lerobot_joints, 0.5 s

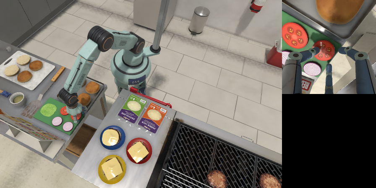R joints 58 43 89 2 45 -104, 288 -485 26, -3 -2 -100, 71 71 -4, 58, tips 0 -37 147, 32 19 147, -32 18 147. Torso joints 317. Base. Camera 901 -339 1121, -49 23 -84, 35 93 5
{"j1.pos": 57.9, "j2.pos": 43.1, "j3.pos": 88.9, "j4.pos": 2.3, "j5.pos": 45.4, "j6.pos": -104.4, "grip.pos": 41, "thumb_x.pos": 0.0, "thumb_y.pos": -37.1, "thumb_z.pos": 146.7, "index_x.pos": 32.2, "index_y.pos": 18.5, "index_z.pos": 146.6, "middle_x.pos": -31.6, "middle_y.pos": 18.5, "middle_z.pos": 146.7, "t1.pos": 317.3, "forward.pos": 0.0, "left.pos": 0.0, "turn_left.pos": 0.0}

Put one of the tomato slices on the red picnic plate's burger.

{"j1.pos": 57.3, "j2.pos": 43.7, "j3.pos": 89.0, "j4.pos": 0.6, "j5.pos": 44.4, "j6.pos": -102.7, "grip.pos": 41, "thumb_x.pos": 0.0, "thumb_y.pos": -37.1, "thumb_z.pos": 146.7, "index_x.pos": 32.3, "index_y.pos": 18.5, "index_z.pos": 146.6, "middle_x.pos": -31.7, "middle_y.pos": 18.6, "middle_z.pos": 146.6, "t1.pos": 317.3, "forward.pos": 0.1, "left.pos": 0.1, "turn_left.pos": 0.0}
